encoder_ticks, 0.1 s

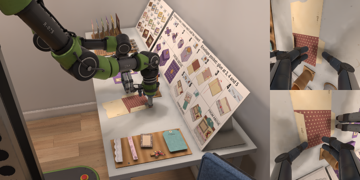R joints -30 23 54 -11 -81 -66, 509 76 822, -7 46 -88, -13 87 47, 37, tips 0 -28 145, 12 26 146, -12 26 146. L joints -1 -2 86 -12 -86 -80, 445 176 822, 6 -46 -88, -13 87 -47, 36, tips 0 27 146, 12 -26 147, -12 -26 147. Torso joints 761. Base. Camera 258 -944 1609, 16 80 -57, 98 -21 -3
1702,2306,2657,1920,1129,1297,37,0,-28,145,12,26,146,-12,26,146,2042,2021,3030,1913,1067,1136,36,0,27,146,12,-26,147,-12,-26,147,761,0,0,2048

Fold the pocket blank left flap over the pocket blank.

1702,2317,2612,1917,1165,1306,37,0,-28,145,12,26,146,-12,26,146,2041,2021,3006,1910,1099,1145,37,0,27,146,12,-26,146,-12,-26,146,761,0,0,2048
